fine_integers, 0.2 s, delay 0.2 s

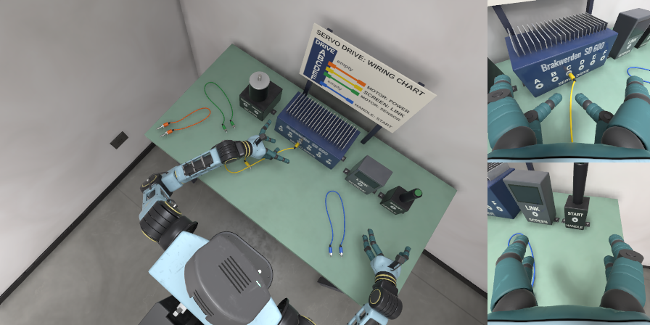R 480 -358 144, 83 19 -53, 22 -98 0, 112, tips 19 -66 131, 19 66 131, -19 66 131, -19 -66 131. L 547 158 139, 78 -44 -45, -50 -87 -1, 112, tips 19 86 120, 19 -86 120, -19 -18 131, -19 18 131. Base. Camera 140 -7 1187, 24 20 -95, 62 -78 0
47985,-35808,14410,-26379,-2947,-14655,11170,1858,-6594,13112,1857,6586,13115,-1857,6595,13111,-1857,-6588,13114,54703,15777,13868,23813,-6481,14781,11170,1856,8570,12018,1857,-8587,12031,-1857,-1830,13090,-1857,1833,13098,0,0,0

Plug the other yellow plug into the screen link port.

47988,-35805,14403,-26411,-2949,-14643,11170,1858,-6583,13117,1857,6567,13123,-1857,6567,13123,-1857,-6567,13123,50267,20248,14885,19881,-11398,12494,11170,1856,8535,11992,1857,-8604,12015,-1857,-1897,13037,-1857,1928,13040,19,-2,-1
